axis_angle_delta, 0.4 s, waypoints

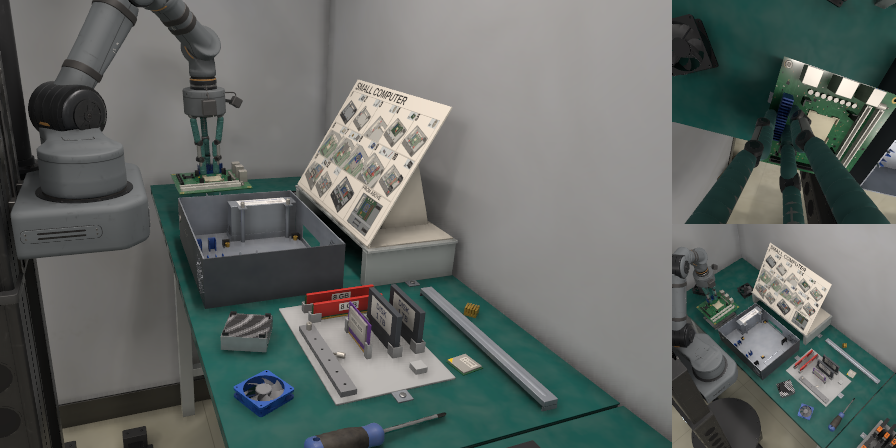R 334 387 112, 4 0 -100, 87 -50 3, 21. Base. Camera 104 -1002 491, 37 86 -35, 93 -37 5

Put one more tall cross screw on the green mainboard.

position: -0.2 1.1 -4.9; rotation: 0.09 -0.99 0.15 0.2; gripper: 0.0
base: 0.0 0.0 0.0
